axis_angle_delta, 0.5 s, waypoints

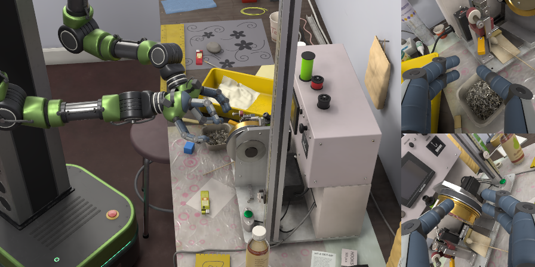R 626 125 197, 98 2 -19, -10 -77 -63, 40, tips 0 -29 145, 12 28 147, -12 27 146. L 550 274 113, 80 38 -47, 21 -90 -37, 24, tips 0 21 146, 12 -20 147, -12 -20 146. Camera 1482 -895 1362, -49 56 -66, 76 65 -1

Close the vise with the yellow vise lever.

right position: 0.0 0.0 0.0; gripper: 3.9; thumb: 0.0 0.0 0.0; index: 0.0 0.0 0.0; middle: 0.0 0.0 0.0
left position: -3.0 0.4 5.8; rotation: 0.59 -0.76 -0.27 0.4; gripper: 2.4; thumb: 0.0 0.0 -0.1; index: 0.0 0.0 0.0; middle: 0.0 0.0 0.0
